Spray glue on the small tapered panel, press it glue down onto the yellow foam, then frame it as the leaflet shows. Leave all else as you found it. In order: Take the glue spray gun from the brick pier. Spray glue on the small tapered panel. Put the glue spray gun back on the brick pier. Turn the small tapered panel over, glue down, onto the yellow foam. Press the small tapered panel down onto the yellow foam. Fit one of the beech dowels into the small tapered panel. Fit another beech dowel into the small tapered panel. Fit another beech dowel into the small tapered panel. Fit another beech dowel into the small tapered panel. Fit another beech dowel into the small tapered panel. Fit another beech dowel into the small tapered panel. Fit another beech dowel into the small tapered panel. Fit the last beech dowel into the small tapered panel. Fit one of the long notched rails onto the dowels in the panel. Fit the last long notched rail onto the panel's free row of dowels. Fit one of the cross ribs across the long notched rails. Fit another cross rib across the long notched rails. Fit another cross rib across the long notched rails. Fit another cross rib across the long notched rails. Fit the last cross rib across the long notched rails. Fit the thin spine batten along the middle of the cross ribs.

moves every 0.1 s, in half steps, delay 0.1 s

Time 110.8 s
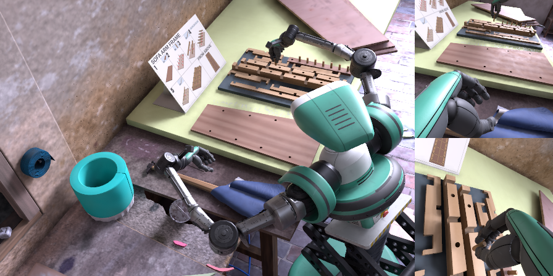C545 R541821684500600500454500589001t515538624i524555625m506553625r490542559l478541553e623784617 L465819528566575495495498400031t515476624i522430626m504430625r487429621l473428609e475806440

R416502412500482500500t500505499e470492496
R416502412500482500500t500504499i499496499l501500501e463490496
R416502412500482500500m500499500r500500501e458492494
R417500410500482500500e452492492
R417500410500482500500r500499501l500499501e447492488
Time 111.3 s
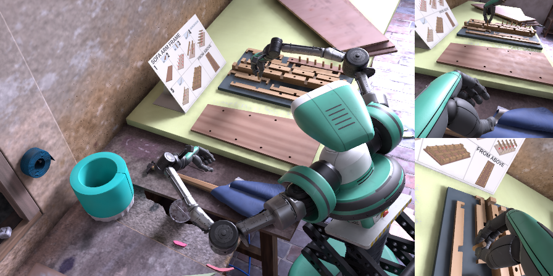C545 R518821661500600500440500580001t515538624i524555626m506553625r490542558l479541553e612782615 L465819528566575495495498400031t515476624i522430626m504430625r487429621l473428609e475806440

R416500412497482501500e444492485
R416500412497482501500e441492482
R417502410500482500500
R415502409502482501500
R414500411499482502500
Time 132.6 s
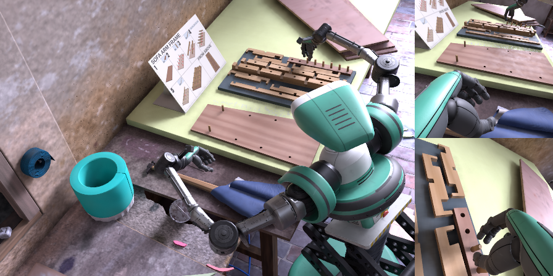C545 R586834703499600499473500596019t515530624i523564626m506564625r490541566l479539560e647795615 L465819528566575495495498400031t515476624i522430626m504430625r487429621l473428609e475806440

R498518499t500504500i500494500m500495500
Rt500504500i500494500m500495500
Rt500504500i500494500m500494500
Rt500504500i500494500m500495500
Rt500505500i500494500m500494500
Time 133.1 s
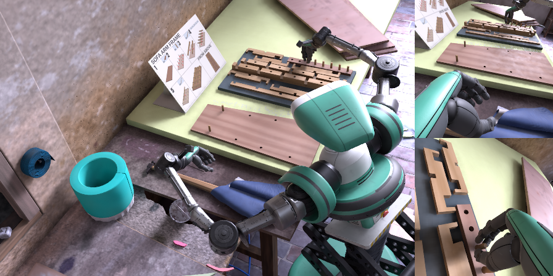C545 R586836703499600500473500596005t515535625i524555626m506556626r490541566l479539560e647796615 L465819528566575495495498400031t515476624i522430626m504430625r487429621l473428609e475806440

Rt500501500m500499500
Rt500504498i500498498m500497498r500500499l500500499
Rt500507497i499498498m500497497r500500497l500500497
R501496498t500508498i500499499m500495498
R501482498t500506499i500498500r500500497
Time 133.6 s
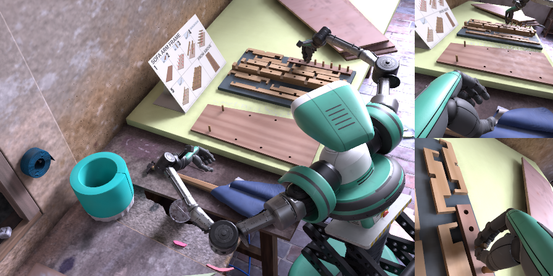C545 R586836703499600499473500596002t515537624i524552625m507555625r491541563l479539557e647796615 L465819528566575495495498400031t515476624i522430626m504430625r487429621l473428609e475806440

R501464498r499500497l501501498
R498438495l501501498
R488422485
R464438458e498474499
R441468427e504482495
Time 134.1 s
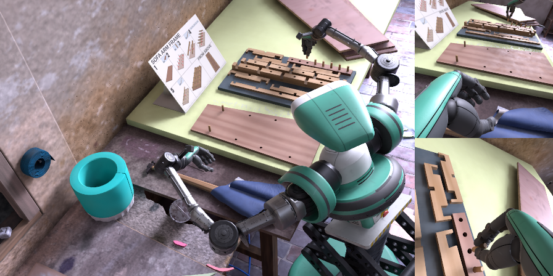C545 R582822699498600500473500596001t515537625i524551625m507555626r490541561l479540555e646791615 L465819528566575495495498400031t515476624i522430626m504430625r487429621l473428609e475806440

R428490409e503490497
R424498406t500507498m499494497r500501499l500500499e496492499
R423502406r500501498l500500498
R423502406t500508497
R421500403500500500500r500501498l500501498
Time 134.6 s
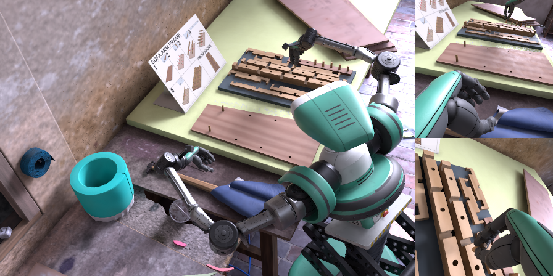C545 R563821675499600500473500596000t515537624i524551625m506555626r490541559l478540554e645789615 L465819528566575495495498400031t515476624i522430626m504430625r487429621l473428609e475806440

R423500404e466484505
R423502406t500507498i499498499e456478506
R423502406e450474504
R423502404
R423502404
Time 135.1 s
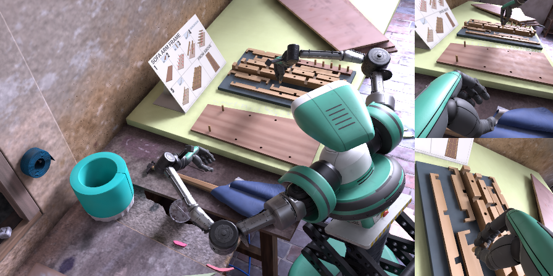C545 R542821650500600500473500596000t516538624i524551625m506555626r490542558l478541552e633784616 L465819528566575495495498400031t515476624i522430626m504430625r487429621l473428609e475806440

R423500406
R423500406e424474493
R423500406
R423500404
R423500404e410482478
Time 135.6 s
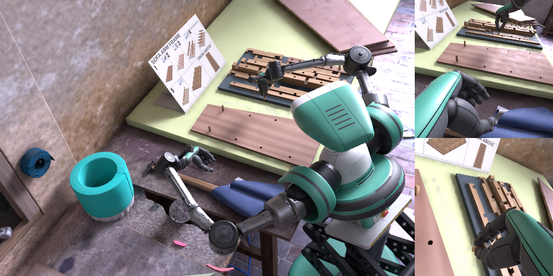C545 R522822625500600500473500596000t516538624i524551625m506555626r490542558l478541552e612779614 L465819528566575495495498400031t515476624i522430626m504430625r487429621l473428609e475806440

R423502404e410484471
R423500406e409488464
R423502406e409492458
R424502406e411492450 L500498500
R426502407501500503500t498507498i500499500m500494497e415496445
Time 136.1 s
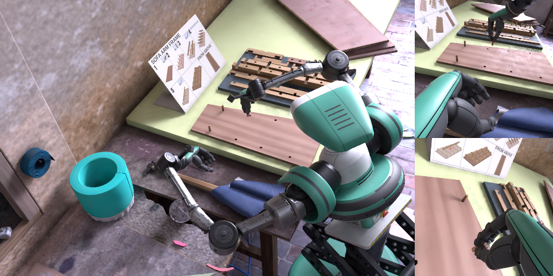C545 R501822601500600500473500596000t516538624i524551625m506555626r490542558l478541552e588775604 L465818528566575495495498400031t515476624i522430626m504430625r487429621l473428609e475806440

R438522417e426510451
R450540436e440518460
R472560465e466526482
R489560488e484522497
R501536498e497512503
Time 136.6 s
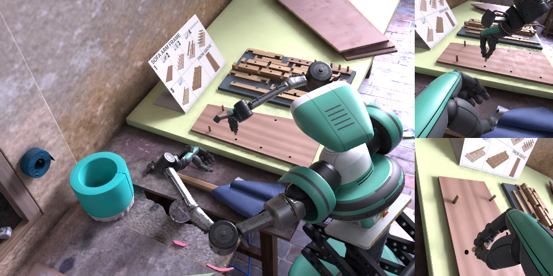C545 R490833587500600501474500596000t515538624i524551626m507555626r490542558l478541552e575780596 L464819528566575495495498400031t515476624i522430626m504430625r487429621l473428609e475806440

Re499510504
hold
hold
R499506497504500501500
R497510497506500500500
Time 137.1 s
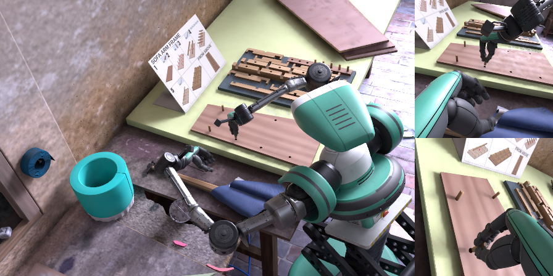C545 R490835587500600501474498596000t515538624i524551626m507555626r490542558l478541552e575781596 L465819528566575495495498400031t515476624i522430626m504430625r487429621l473428609e475806440

R499512496
R501510498502500501500
hold
hold
hold
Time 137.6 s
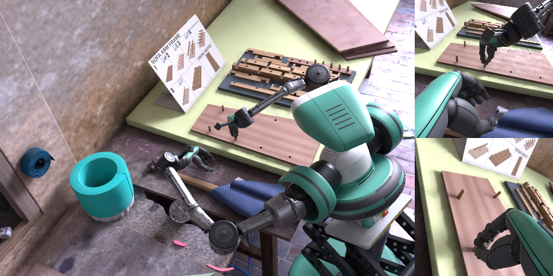C545 R490837587499600504474496596000t515538624i524551626m507555626r490542558l478541552e574782596 L465819528566575495495498400031t515476624i522430626m504430625r487429621l473428609e475806440

R500506500
R500510500
R501510498i499497498
hold
hold
R500498500
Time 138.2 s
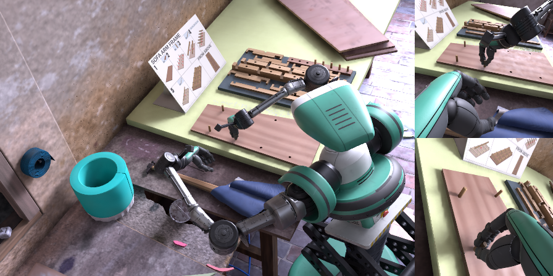C545 R490839587500600504474496596000t515538624i524550624m507555626r490542558l478541552e574783596 L465819528566575495495498400031t515476624i522430626m504430625r487429621l473428609e475806440

Rt500505499i500499500m499495498
Rt500502499m500498499
Rt500499500i499500500m500501500
Ri500501500
Rt500498500i500502500m500502500
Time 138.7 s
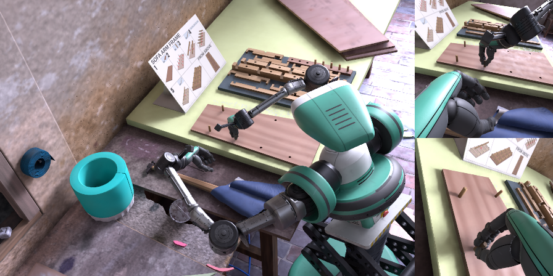C545 R490839587500600504474496596001t515537624i524550625m506556626r490542558l478541552e574783596 L465819528566575495495498400031t515476624i522430626m504430625r487429621l473428609e475806440

Rt500497500i500503500m500502500
Rt500494500i500509500m500506499r500500501l500499501
Rt500489500i500515500m500511499r500500503l501498503
Rt500491500i500514500r500500504l500499502
Rr500500504l500500502
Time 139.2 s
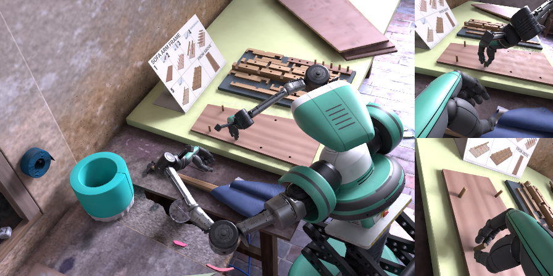C545 R490839587499600504474496596020t515529624i524562625m506565625r490542560l478540554e574783596 L465819528566575495495498400031t515476624i522430626m504430625r487429621l473428609e475806440

Rr500500502l500500502
Rr500500502
Rr500500502
Rl500500502
R502496501
R500480500r500499501
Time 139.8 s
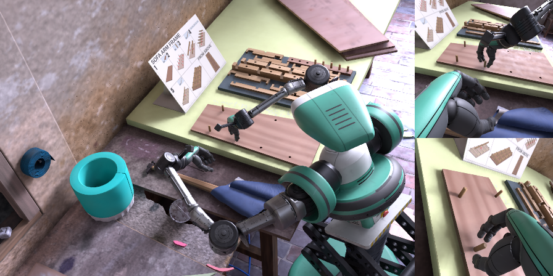C545 R490839587499600504474496596028t515525624i524568625m506568625r490542564l478540558e574782596 L465819528566575495495498400031t515476624i522430626m504430625r487429621l473428609e475806440

R502458501l501500501e506478496
R506432506r500499501e512464496
R517418519500502500500r500499501
R543438547500506500500l500499501
R569468577500508500500
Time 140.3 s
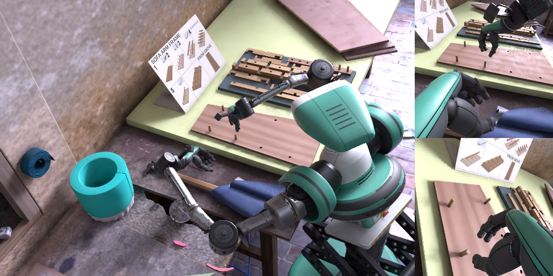C545 R494824591499600504475496597028t515525624i524568625m506568625r490540566l479539559e579775598 L465818528566575495495498400031t515476624i522430626m504430625r487429621l473428609e475806440

R583490592498510499500e588494558
R586494595498510499500e592494551
R588496594498510499500
R588498594498510499500
R588498594501510498500
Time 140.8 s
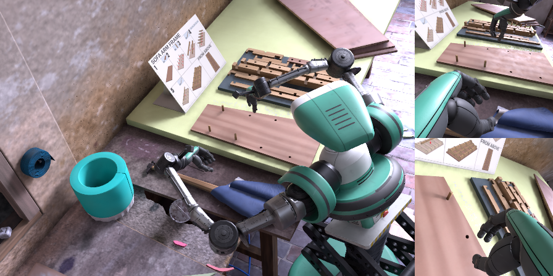C545 R516822616499600502484498599028t515525624i524568625m506568625r490540566l478539560e604776611 L465818528566575495495498400031t515476624i522430626m504430625r487429621l473428609e475806440

R586498593501508498500e591514525
R586498593498508499500e590510516
R588498594498510499500
R588498594500510500500
R588498594501510498500
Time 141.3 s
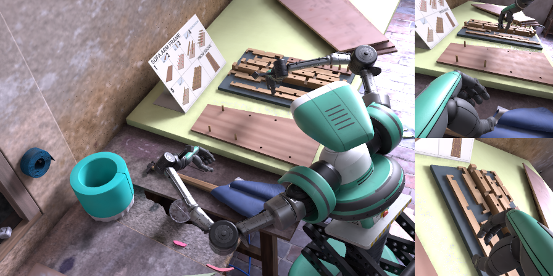C545 R539822640499600501492499600028t515525624i524568625m506568625r490540566l478539560e627781616 L465818528566575495495498400031t515476624i522430626m504430625r487429621l473428609e475806440

R586498593501510498500e570522499
R586498593500510500500e563516494
R588498594500510500500e558516492
R588498594498510499500e551520492
R586498593498510499500e541520493
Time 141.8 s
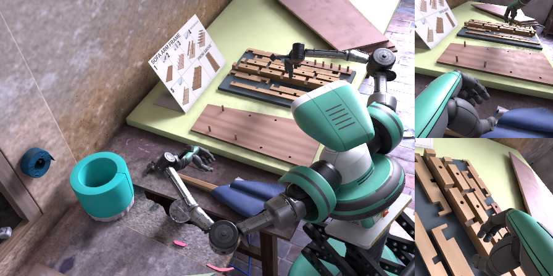C545 R562822664499600500500500600028t515525624i524568625m506568625r490540566l478539560e643786614 L465818528566575495495498400031t515476624i522430626m504430625r487429621l473428609e475806440

R586498593500510500500e537516492
R589498592500510500500e530516493
R588496594500510500500e521512495
R588500594500510500500e511508498
R582508587500508500500e507508498
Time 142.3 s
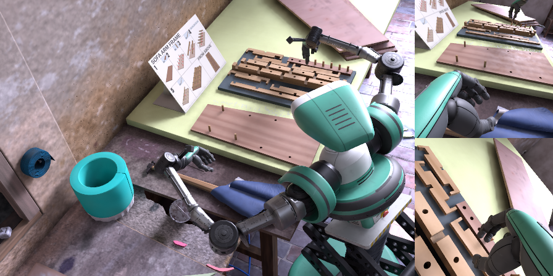C545 R585822689499600498509502600028t515525624i524568625m506568625r490540566l478539560e650790613 L465818528566575495495498400031t515476624i522430626m504430625r487429621l473428609e475806440

R559530563503506499500e506512500
R534548535503504499500
R512536515
R503514503
hold
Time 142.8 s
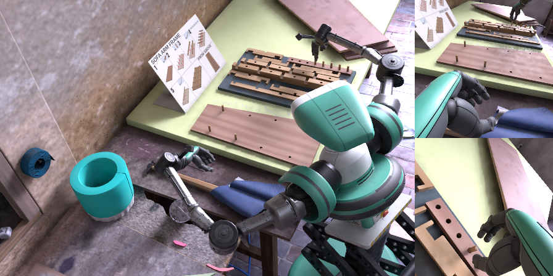C545 R594829698499600499512501599028t515525624i524568625m506568625r490540566l478539560e651792613 L465818528566575495495498400031t515476624i522430626m504430625r487429621l473428609e475806440

hold
R500500500
hold
R500508500t500505500i500497500m500495500
R501522498
R501532498t500505500
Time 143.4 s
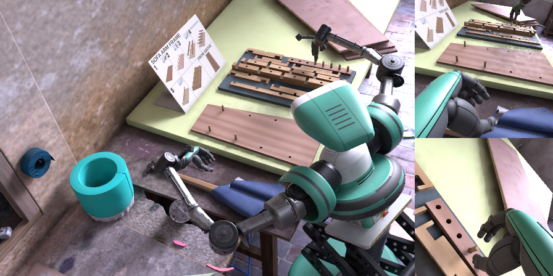C545 R594830698499600499512501599024t515527624i524566625m506566625r490540566l478539560e651793613 L465818528566575495495498400031t515476624i522430626m504430625r487429621l473428609e475806440

R501536498t500504500i500497500m500495500
R500526500t500504500m500495500
R500512500t500504500i500497500m500495500
Rt500504500i500497500m500495500
Rt500504500i500497500m500495500
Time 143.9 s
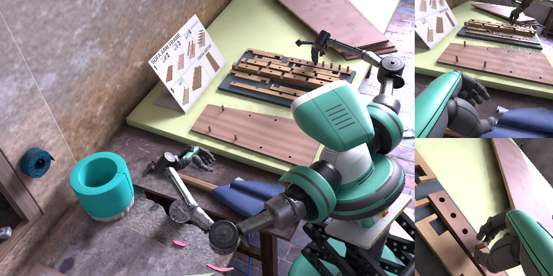C545 R594837698499600499512501599012t515533624i524562625m506559625r490540566l478539560e652795613 L465819528566575495495498400031t515476624i522430626m504430625r487429621l473428609e475806440

Rt500504500i500497500m500495500
Rt500504500i500497501m500495500
Rt500504500i500497501m500495500
Rt500501500i500496500
Rt500499500i500494500
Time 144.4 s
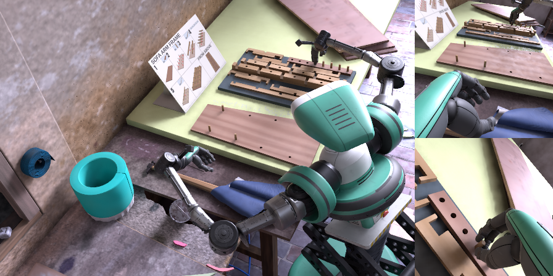C545 R594837698499600499512501599003t515538625i524558626m507552626r490540566l478539560e652795613 L465818528566575495495498400031t515476624i522430626m504430625r487429621l473428609e475806440

R500490500t500504499i500497499
R500474500t501509497i499497498m500498498r500500498l501501498
R497450497t501509498i499499499m500499499r500500497
R492426491i499497499m500498499l501500497
R471428473t501505499i499495499r500500497l500500498e483472500
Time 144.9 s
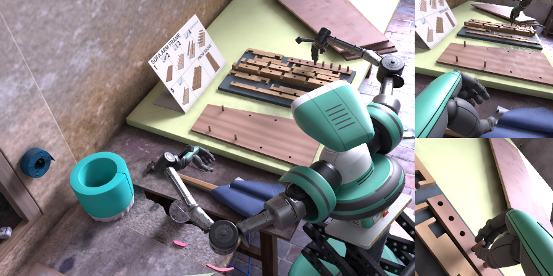C545 R594830697499600499512501599000t515540624i524558626m507550624r490540564l479540558e651793613 L465819528566575495495498400031t515476624i522430626m504430625r487429621l473428609e475806440

R440454448i498493498l500500498e483472500
R415482426r500501498l500501498
R407498419
R406502417t501506498i499494498m500500501r500501498l500501498
R406502417t501507498r500501498e455478508
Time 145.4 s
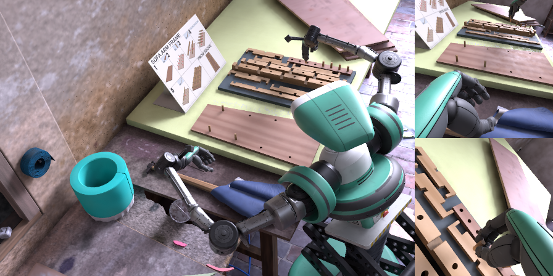C545 R576821682499600500512500599000t515539625i524557626m506548624r490541561l479540555e644788614 L465819528566575495495498400031t515476624i522430626m504430625r487429621l473428609e475806440

R406500417r500501498l500501498
R406498417500500500500i498493498r500501498
R407502415m500500499
R408502417e430478501
R408502417e425478497
